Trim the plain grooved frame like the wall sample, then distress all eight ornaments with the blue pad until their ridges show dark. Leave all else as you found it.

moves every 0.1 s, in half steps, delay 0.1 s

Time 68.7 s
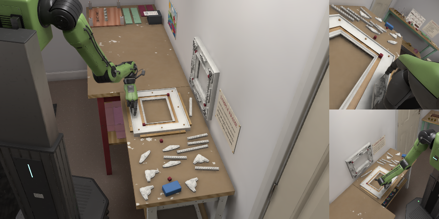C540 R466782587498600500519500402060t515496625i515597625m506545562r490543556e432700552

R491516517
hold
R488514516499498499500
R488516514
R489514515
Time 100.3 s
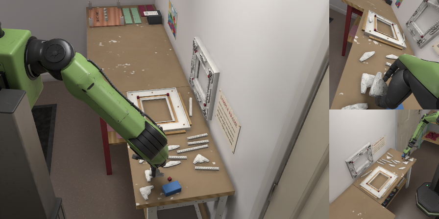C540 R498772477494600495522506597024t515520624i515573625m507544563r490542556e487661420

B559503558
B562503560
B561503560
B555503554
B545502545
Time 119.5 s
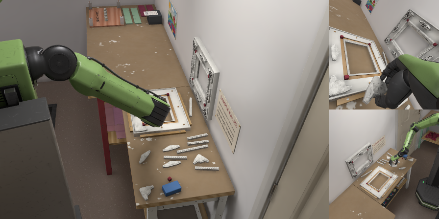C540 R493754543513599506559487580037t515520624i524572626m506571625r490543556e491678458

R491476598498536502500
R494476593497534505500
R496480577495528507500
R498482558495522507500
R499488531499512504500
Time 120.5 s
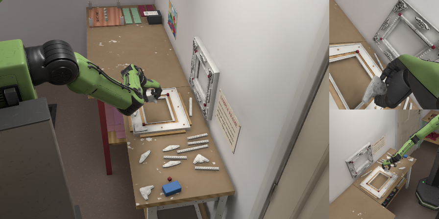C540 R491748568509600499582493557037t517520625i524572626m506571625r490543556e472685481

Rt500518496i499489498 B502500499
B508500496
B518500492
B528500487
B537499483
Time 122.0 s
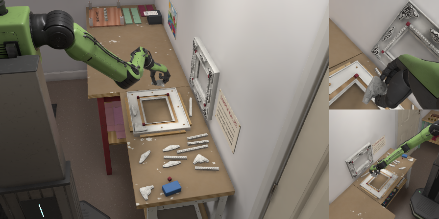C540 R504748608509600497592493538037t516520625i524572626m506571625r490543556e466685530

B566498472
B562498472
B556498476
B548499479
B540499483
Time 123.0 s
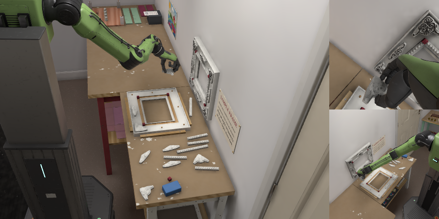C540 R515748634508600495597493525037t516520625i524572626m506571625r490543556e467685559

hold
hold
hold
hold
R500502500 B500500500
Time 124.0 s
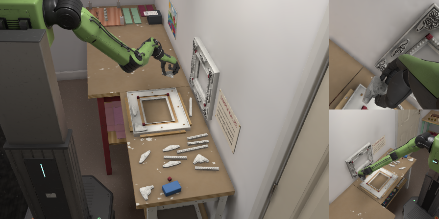C540 R515756633508600496597494525037t516520625i524572626m506571625r490543556e467693559

R498548501e500548500
R497546499e500546500
R499540498e502546499
R500528500t502518496i498489498e503536498
hold
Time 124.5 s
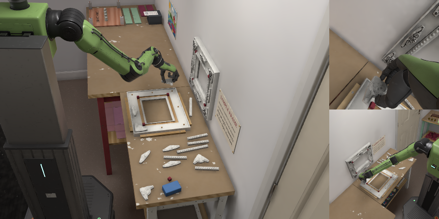C540 R515768633508600496597494525037t516520625i524572626m506571625r490543556e467705559

hold
hold
hold
hold
R512528500501500502500
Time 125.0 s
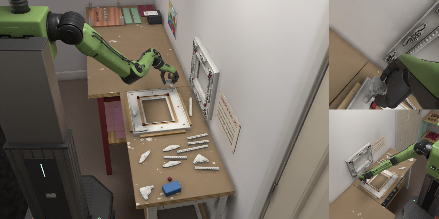C540 R515768634508600496597493525037t516520625i523572626m506571625r490543556e467705559

R522554498503498505500
R525562498502498506500
R522550500503498505500
R513528499502500503500
hold
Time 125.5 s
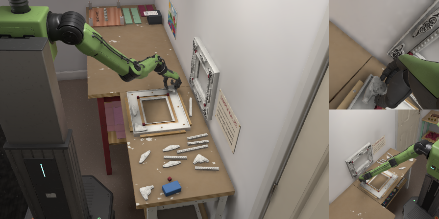C540 R520780634504600497596497526037t516520625i523572626m506571625r490543556e464705566

hold
hold
R502502499
R503506501
R500506500501502502500
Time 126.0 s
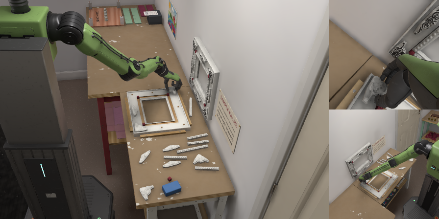C540 R521781633504600498597497526037t516520625i523572626m506571625r490543556e464705566

R499506498
R499504498
R500504500
R500504500
R500506500
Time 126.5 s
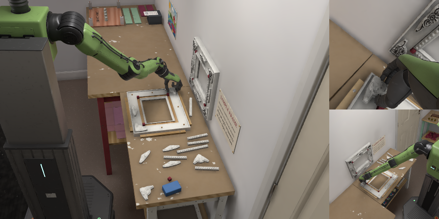C540 R521782633503600498597498525037t516520625i523572626m506571625r490543556e464705567

R500504500500500500500t500518495m500493498
hold
hold
hold
Rt500514498i500492498m500495499
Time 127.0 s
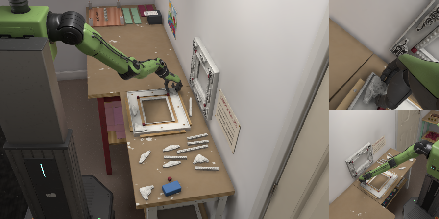C540 R521783633502600498597498525037t516520624i523572626m507571625r490543556e464705567

Rt500505500i500497500m500498500
R500498500t500499500i500501500m500501500
Rt500498500i499502500m500502500
Rt500497500i499503500m500503500
R498496501t500496500i500504500m500504500
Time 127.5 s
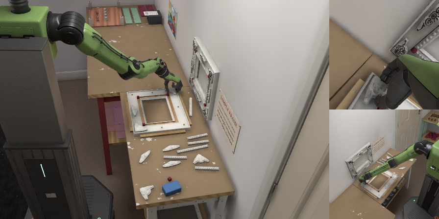C540 R521783633503600498597498525041t515517624i523574626m507573626r490543556e464705567

R498490501i500505500m500505500r500498504
R497484499501500497500t500499500r500499505
R499480498501500497500i500501499r500500506
R499478498502500496500r500499506
hold
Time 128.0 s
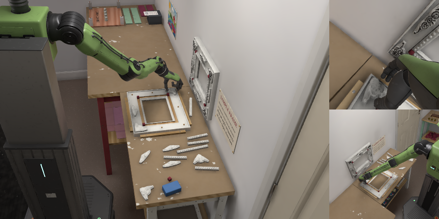C540 R521779633504600498597496525049t515515624i523579625m507578626r490542562e465705564

R500494500r500499503
hold
Rr500500501
Ri500501500
Rt515506501i501511500m500505501r500499502
Rt541528493i502528497m499518502r500499516
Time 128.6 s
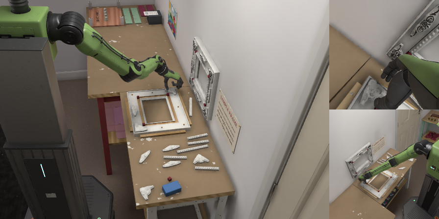C540 R521778633505600499597495525050t523517625i524584625m507581626r490540567e466705563

Rt553551477i503550484m499552493r497525548
Rt538567460i502549477m498559485r494577548
Rt499568454m498548480r493599519
Rt486545467r496579489
Rt489519485i500507494m499510491
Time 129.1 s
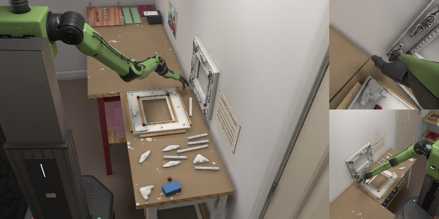C540 R521778633505600499597495525028t562598578i526638603m505645610r483631610e466705563

Rt496501500i497494506m500499500r500510491
Rt498485510i491464523m499463516r500482511
Rt489471514i491429527m500415504r503430513
Rt477458508i495422516m502406470r506404480
Rt470457497i499441502m503436450r507423454
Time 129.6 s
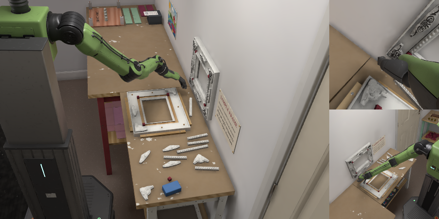C540 R521778633505600499597495525000t547577588i517578629m504566615r486574616e466705563

Rt477469494m502477460r504466452
Rt486483496
R500500500t492493497m500499496r500500492
R500502500r500500497
R498508508502502503500t498498498i500499500
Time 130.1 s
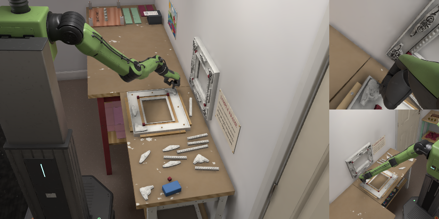C540 R521778633505600499597495525000t522545581i517549625m506543575r490540567e466705563

R496516517505502504500t499499499r500500499
R497516514503502505500
R499514506
R500512500499500503500
R499516498
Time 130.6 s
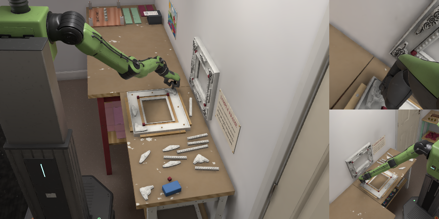C540 R521781636502600501597498524000t521544580i517547624m506543575r490540566e464704568

R499520498
R496522498498498501500
R496522498497498502500
Ri499504501
hold
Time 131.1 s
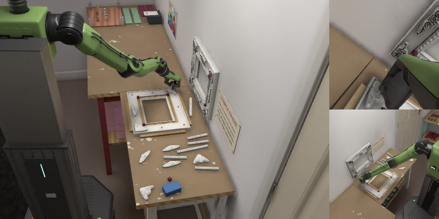C540 R521781636502600501597498524000t521544580i518545623m506543574r490540566e463704570

R493520497
Ri499507502
R495520496i499506502
R495522496i499507502
R493528497499498503500i499506502
R492534498500498504500
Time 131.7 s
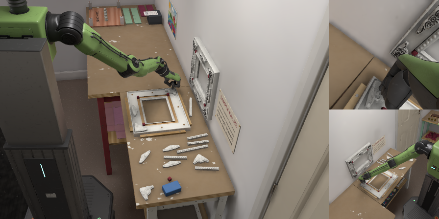C540 R521782636502600502597498525000t521544580i518545623m506543575r490540566e463704570

R492536498
hold
R490536499496498505500
Ri499507502
Ri499508502
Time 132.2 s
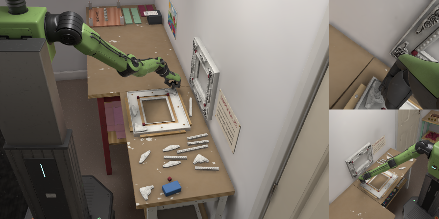C540 R521782636502600503597498525000t521543580i518544623m506543575r490540566e463703571

Ri498511503
R490532499i498512504
R494508502497500499500i498513504
R499486503498500497500
R506482501500502496500i499509502
Ri500501500
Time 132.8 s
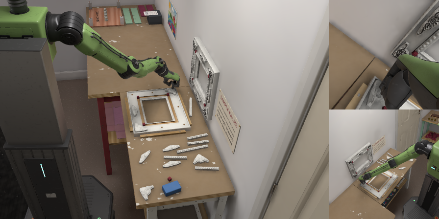C540 R521780637503600502597496525000t521544580i516555627m506543575r490540566e465705567

R498494494i501494499
Ri500496499
Ri500496499
Ri500496499
R503502501
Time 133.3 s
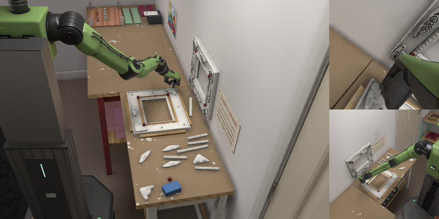C540 R521779636504600502597496524000t521544580i517549625m506543574r490540566e465705567

R501500502
hold
R498502501500500500500
hold
hold
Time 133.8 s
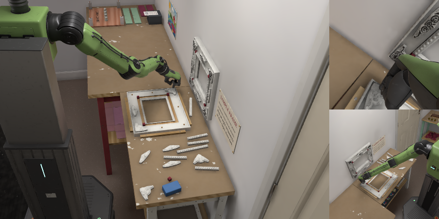C540 R522779636503600502597496524000t521544580i517548624m506543574r490540566e465704567

Rt500500502i500503501
Rt499499515i498515503
Rt497483537i497536504
Rt495455542i498549500
Rt496449528i500544496
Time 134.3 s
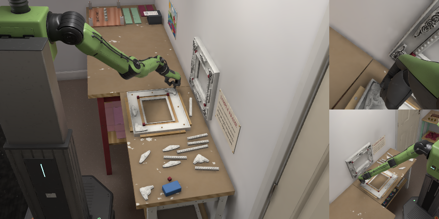C540 R522779636503600502597496524004t519539606i515571629m506543575r490540566e465704567

Rt497459508
Rt499479497
hold
hold
R500486500501498497500t500511501i500493502
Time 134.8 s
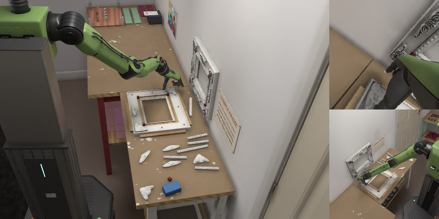C540 R522779636503600502597496524072t515488623i515606624m506543574r490540566e465704567

R498474497501496494500t500517502i500488502
R494462483500492488500t500516501
R487458465498486485500t499513500i499488500
R481466441496478483500t499512500i499490500
R475478421498472485500t500514500i500490500
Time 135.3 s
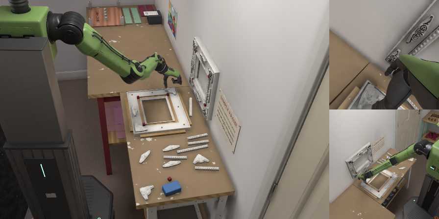C540 R520771632512599502594488532045t515507624i515590626m506543574r490540566e471704551

R471490407500468488500t500514500i500490500
R472496404501464494500t500510500i500490500
R470502405498464501500t500508500i500489500
R472506408494466506500t500506500i500488500
R474508415489468509500t500502500i500493500
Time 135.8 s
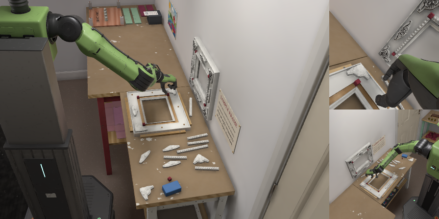C540 R514769608517598505580483558020t515524625i515575626m506543574r490540566e485686525

R473510420486468511500t500503500i500493500
R473510427484470512500t501504499i501494499m500500499r500500499
R474508433483472514500t500502500i500497500m500501500r500501500
R479510445483478511500m500501500r500501500
R485510458487482509500m500500501r500500501
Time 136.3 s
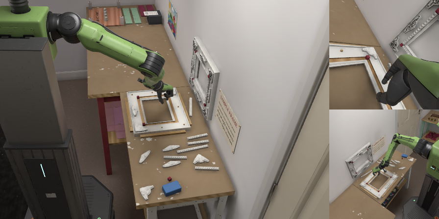C540 R507771590507600496562499579012t515528624i515566626m506544574r490540566e493667524

R491506475
R496500490497496502500r500499500
hold
hold
R500500500
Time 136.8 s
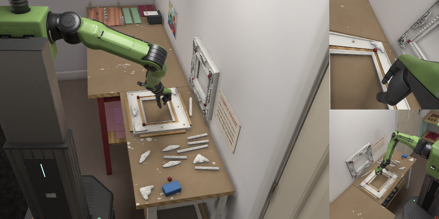C540 R505772585504600492557505582012t515527625i515566626m506544575r490540566e494664525

hold
B497500499
B489500494
B477500488
B464501480
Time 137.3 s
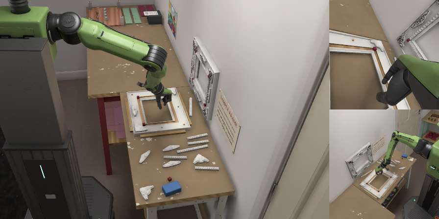C540 R507773580504600491558505581012t515528625i515566626m506544575r490540566e494664519

B453501474
R500498490 B445502470
B438502468
B434502466
B431502465
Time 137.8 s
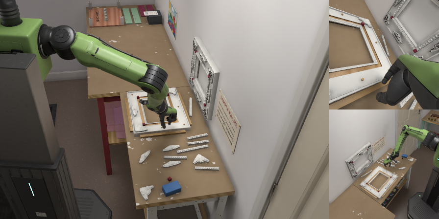C540 R513772536503600491566505575012t515528625i515566626m506544575r490540566e493664477

B432502462
B434502465
B440502469
B449502474
B459501479
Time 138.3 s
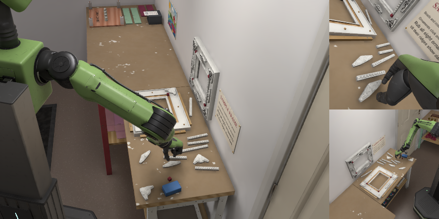C540 R515774487501600491575505566012t515528625i515566626m506544575r490540566e486665430

R480484495 B470501487
B482500492
hold
hold
hold
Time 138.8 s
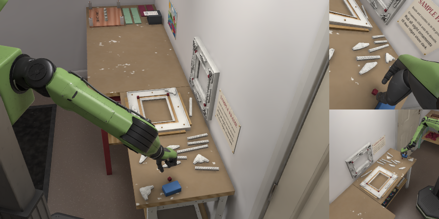C540 R511773475502600491577504564012t515528625i515566626m506544575r490540566e483665418

hold
hold
hold
hold
hold
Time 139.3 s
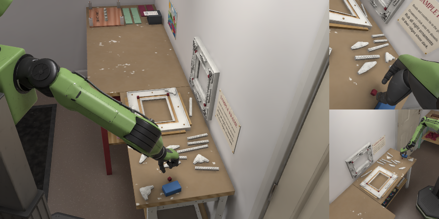C540 R511773475502600491577505564012t515528625i515566626m506544575r490540566e484665419

hold
hold
R499524483510502501500
R503554481519502503500
R499548480516502503500
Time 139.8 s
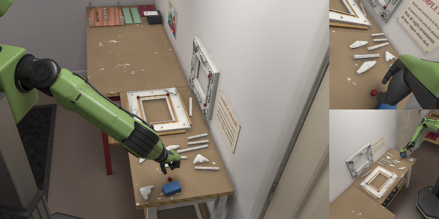C540 R514779474500600496578502563012t515528625i515566626m506544575r490540566e478674414

R495516485
R491496489
hold
R485492489
R487502488503500497500
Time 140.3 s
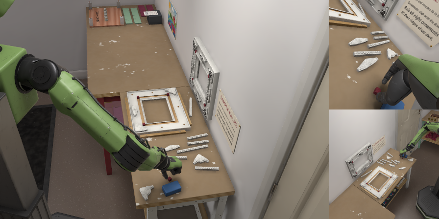C540 R514783475499600499578501563012t515528625i515566626m506543575r490540566e475679413

R487514488
R487516488501500496500
R484510488
R484504488
R482502487501500499500t500505500i500494500
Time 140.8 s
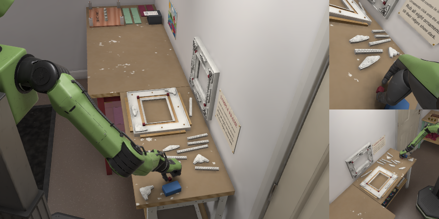C540 R515787475501600500577499563012t515528625i515566626m506543575r490540566e470685413

R484500485t500506500i501493500
Ri501493500
Rt500505500i501492500
Rt500505500i501493500
Rt500504499i500494498m500500499
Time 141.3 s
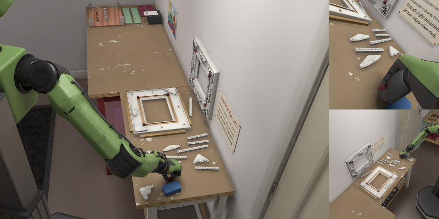C540 R515788475501600500578499563003t515533625i516558627m506543575r490540566e470686413

Rt501509497i501491496m500500497r500500497
R484492485t501510496
R484482485t501513496i502489496m500500497r500500497
R485468487499502499500t501512497m500500497r500500497
R488448495499504499500i502488497m500500497r500500497
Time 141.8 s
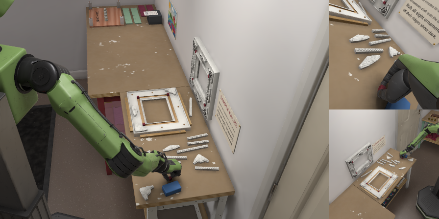C540 R515786475501600500578499563002t515534624i516558626m506544571r490540563e471684413

R492434503497508497500
R497428524500512494500t501511497m500500497r500501497
R504432541504518490500
R505452548508524485500
R507474552509528484500i502488496m500500497r500501498
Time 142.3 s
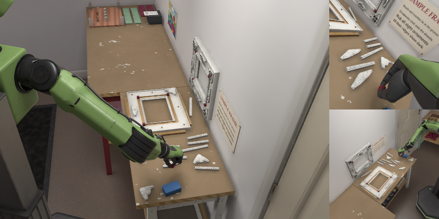C540 R518771485507600500585494552002t515534625i516558627m506544567r490541559e480674418

R510494560508532485500
R515504573505532488500
R520510585501534493500m500501498r500501499
R525514595499534499500
R529516599497534506500
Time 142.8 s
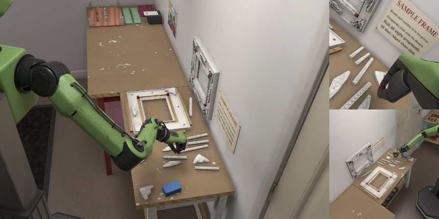C540 R527770507514599499597487522002t515534625i516558627m507545564r490542557e469699432

R532516593496532510500
R528514579498526511500
R520514561500518508500
R508510536502510504500
hold
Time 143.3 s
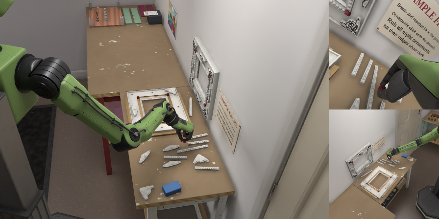C540 R533771521505600497600495505002t515534625i516558627m507545563r490542557e466706458

R493506507
hold
B501500501
B510500507
B525500518
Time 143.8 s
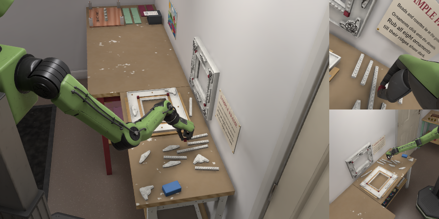C540 R533771522505600497600495505002t515534625i516558627m507545563r490542557e466706459

B540501531
R492512523 B549502540
B550502540
B542502532
Rt502511497m500500499r500501499 B526501519
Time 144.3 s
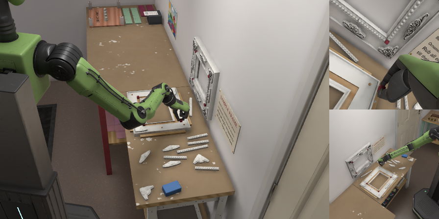C540 R528772565505600497598496517002t515534625i516558627m507545563r490542557e468706493

R486502499
hold
hold
hold
R496510508
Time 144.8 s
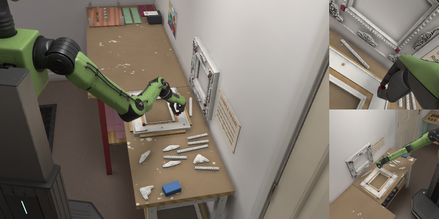C540 R527772567505600498598495518003t515534625i516558626m507545563r490543556e468706496

hold
hold
hold
hold
hold
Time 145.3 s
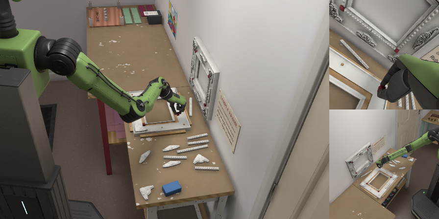C540 R526771567505600498598495518003t515534625i516558626m507545563r490543556e468706496

R486536512503500503500
R480554517502500506500
R480560520502500506500
R487548519504500505500
R490534513
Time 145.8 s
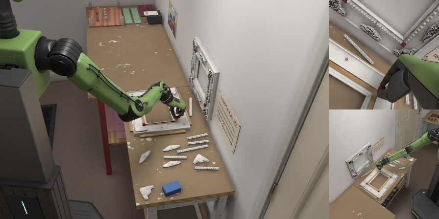C540 R525780569500600500598500518003t515534625i516558626m507545563r490543556e465708500

hold
hold
hold
R487504519
R490508522
